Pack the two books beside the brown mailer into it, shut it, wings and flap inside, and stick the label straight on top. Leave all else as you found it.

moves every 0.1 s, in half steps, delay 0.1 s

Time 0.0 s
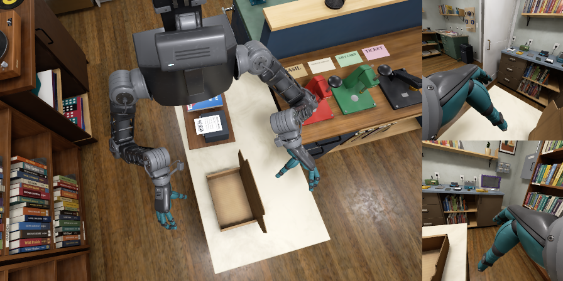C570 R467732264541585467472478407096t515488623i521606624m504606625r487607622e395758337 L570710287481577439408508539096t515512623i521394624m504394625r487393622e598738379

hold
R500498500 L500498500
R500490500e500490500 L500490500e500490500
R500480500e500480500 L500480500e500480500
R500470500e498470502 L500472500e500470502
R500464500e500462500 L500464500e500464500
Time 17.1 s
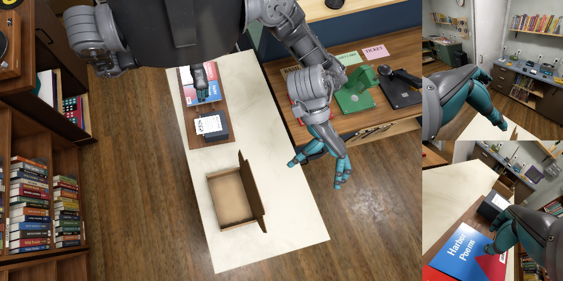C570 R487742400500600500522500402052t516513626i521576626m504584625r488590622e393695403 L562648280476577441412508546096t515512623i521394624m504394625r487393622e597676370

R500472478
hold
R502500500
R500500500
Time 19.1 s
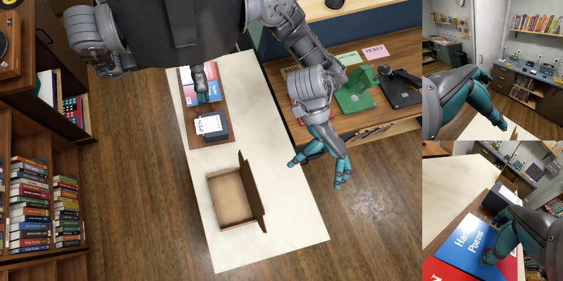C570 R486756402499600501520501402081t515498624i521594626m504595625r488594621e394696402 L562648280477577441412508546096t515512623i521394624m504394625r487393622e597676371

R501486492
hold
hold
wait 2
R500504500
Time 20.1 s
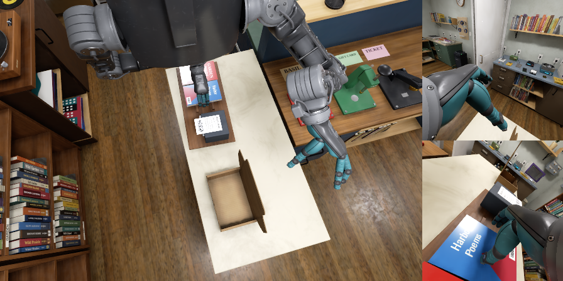C570 R486756401499600500520500402081t515499624i521594626m504595625r488594621e394696401 L562648280476577441412508546096t515512623i521394624m504394625r487393622e597676370

R500500500
hold
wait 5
R500504500
R500508500
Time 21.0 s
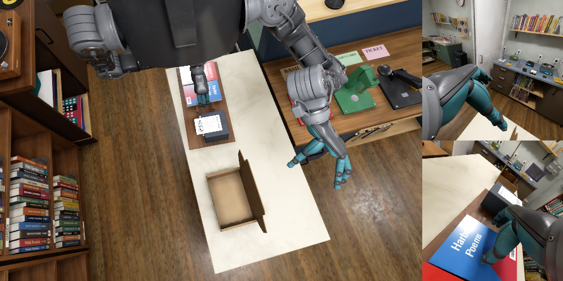C570 R486756401499600500520501402081t515499624i521594626m504595625r488594621e394696402 L562648280477577441412508546096t515512623i521394624m504394625r487393622e597676370

R500510498t501501501
R500512498
R499512492t502502501
R499512488
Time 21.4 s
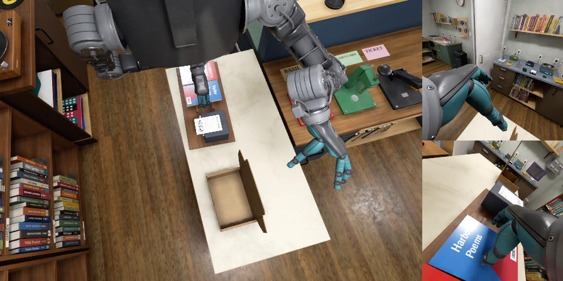C570 R487756401500600502520502402082t513497624i521594626m504595625r488594621e395696401 L562648280476577441412508546096t515512623i521394624m504394625r487393622e597675371

R500510480t503504501
R502510476t503506501
R503508472t503510502
R503506472t503513502
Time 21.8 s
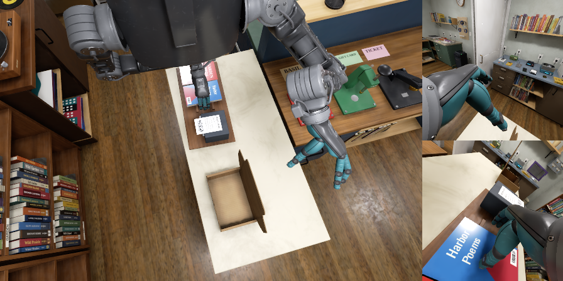C570 R487756397499600502520502402089t515491623i521594626m504595625r488594621e394697400 L562648280477577441411508546096t515512623i521394624m504394625r487393622e597676371

R504506476t502515502
R502504482t502516502
R501498488t501516502
R499492492t501515501
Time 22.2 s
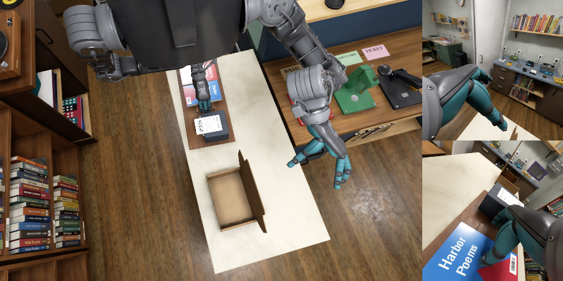C570 R488756394499600502520502402084t516496624i521594626m504595625r488594621e395697399 L562648280477577441411508546096t515512623i521394624m504394625r487393622e597676371

R498488498t500512501
R498486504t499502500
Rt498493500
Rt498491499
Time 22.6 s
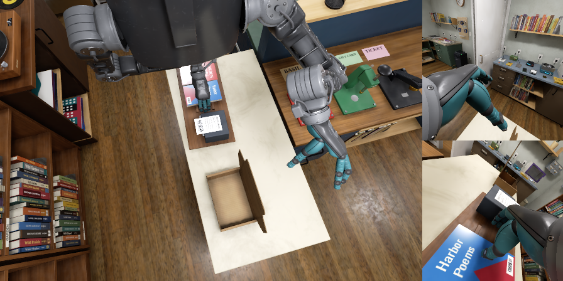C570 R488754393499600501520501402071t516509625i521594626m504595625r488594621e394697399 L562648280476577441412508546096t515512623i521394624m504394625r487393622e597676370

R500500500t499492499
hold
R498500504
R494498519496500500500
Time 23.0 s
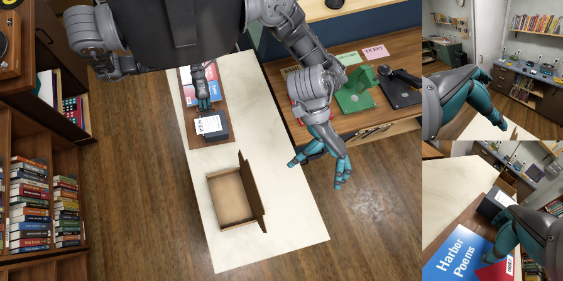C570 R488754394499600500520500402080t515500624i521594626m504595625r488594621e394697399 L562648280476577441412508546096t515512623i521394624m504394625r487393622e597676370

R489494533494500499500
R486494543492498499500e495494510
R482494548490498499500e495494510
R484494546490500499500
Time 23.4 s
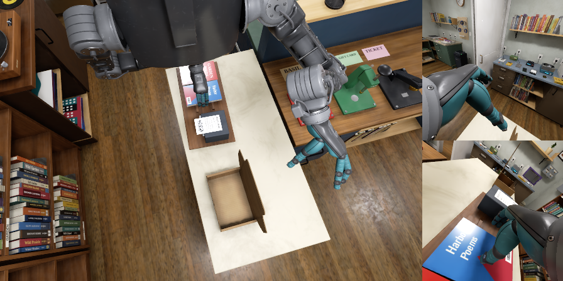C570 R485752400500600495521496402080t515499624i521594626m504595625r488594621e393696401 L562648280476577441412508546096t515512623i521394624m504394625r487393622e597675370

R484494546492500499500
R489500535
R492506525496500500500
R497510512498500500500
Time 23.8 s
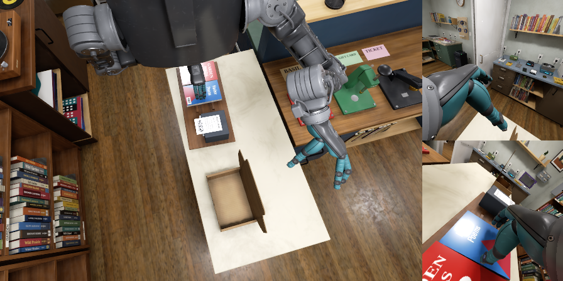C570 R482752409501600490521490403080t515499624i521594626m504595625r488594621e393694405 L562648280476577441412508546096t515512623i521394624m504394625r487393622e597675370

R498512504
R500514498
R502512496
R499512494
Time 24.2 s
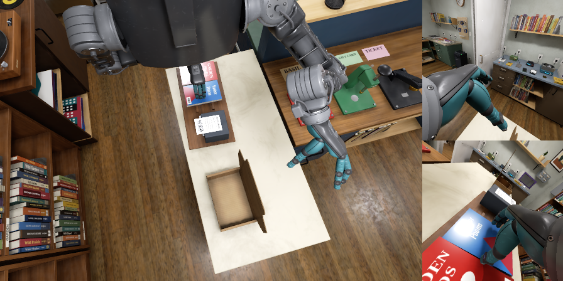C570 R483753410501600490521490403081t514499624i521594626m504595625r488594621e393694405 L562648280476577441412508546096t515512623i521394624m504394625r487393622e597675370

R499512492
R499512490t502502501
R499512488
R501512484t503505501
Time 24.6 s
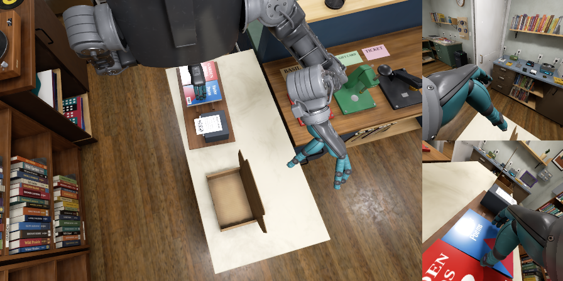C570 R483754408501600492521492403085t514495624i521594626m504595625r488594621e393694405 L562648280476577441412508546096t515512623i521394624m504394625r487393622e597676371

R502510480t503508502
R504510474t503510502
R503510470t503512502
R504508474t501509501
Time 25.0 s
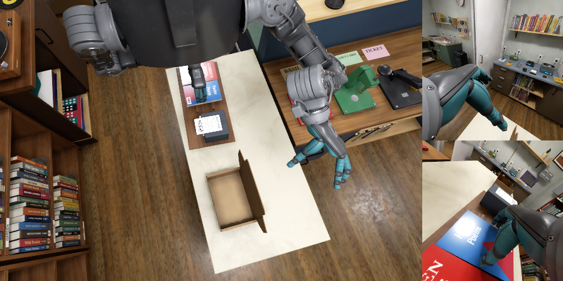C570 R484754405501600492521492403085t515495624i521594626m504595625r488594621e393695404 L562648280477577441411508546096t515512623i521394624m504394625r487393622e597676371

R502504480t501510501
R505500486502500500500
R509496491508500501500t500510501
R512492495510500503500
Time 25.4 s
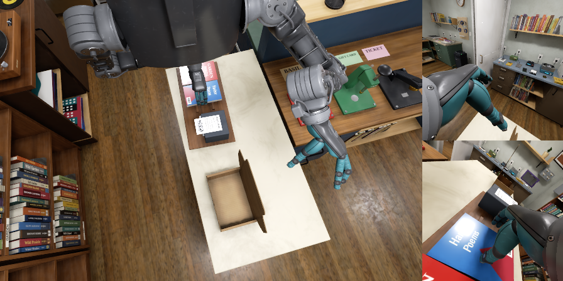C570 R484754402501600494521494402077t516502625i521594626m504595625r488594621e393695402 L562648280477577441412508546096t515512623i521394624m504394625r487393622e597676370

R512490497510500503500t499498500
R508494497508500501500t499495500
hold
hold
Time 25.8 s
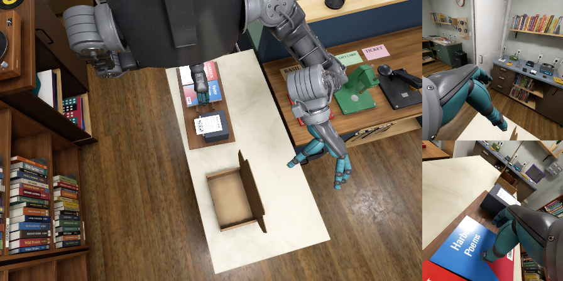C570 R486753401499600501521501402079t515500625i521594626m504595625r488594621e394696403 L562648280476577441412508546096t515512623i521394624m504394625r487393622e597676370

hold
R474500500500504500500t500499500e481496492
R446500501500510500500e459490492
R424500501500514500500e445482493
R420500501500516500500
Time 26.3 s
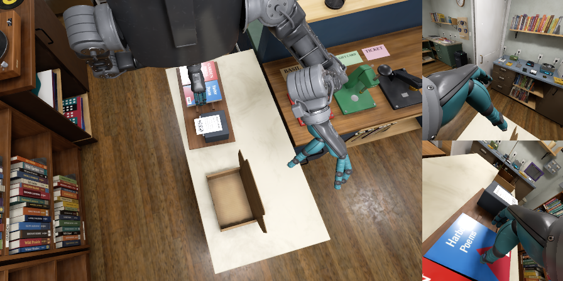C570 R481753401499600501518501402080t515499625i521594626m504595625r488594621e390695402 L562648280476577441412508546096t515512623i521394624m504394625r487393622e597676371

R418500501498516500500
R420502501498514500500
R432510502500512500500
R450520499500510500500
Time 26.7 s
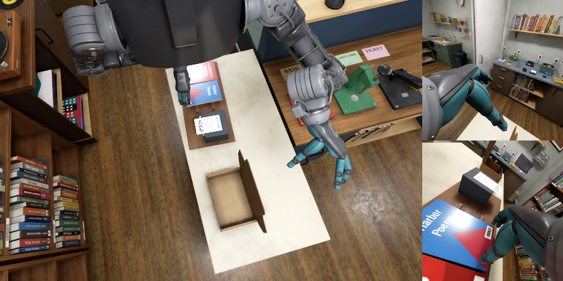C570 R464753402499600500507500400080t515499625i521594626m504595625r488594621e377689401 L562648280476577441412508546096t515512623i521394624m504394625r487393622e597676370

R474528500
R496532502
R514522501e520514498
R524510498
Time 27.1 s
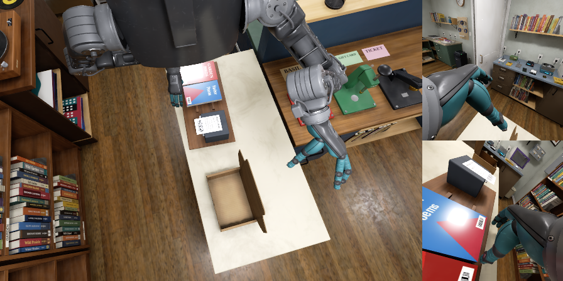C570 R457758402499600500503500400080t515499625i521594626m504595625r488594621e374687400 L562648280476577441412508546096t515512623i521394624m504394625r487393622e597676370

R528502495
R528500494t501500499
R527500492
R523498492
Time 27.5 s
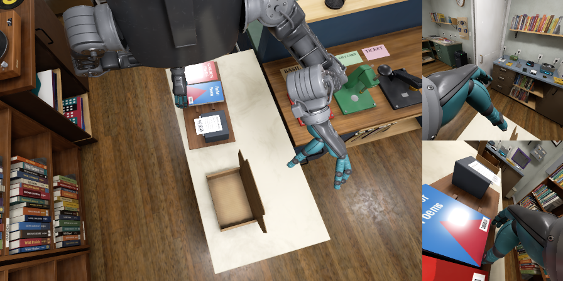C570 R463759401499600500503500400080t515499625i521594626m504595625r488594621e378690400 L562648280477577441411508546096t515512623i521394624m504394625r487393622e597676370

R512486495
R498474498
R494466499
R498468498
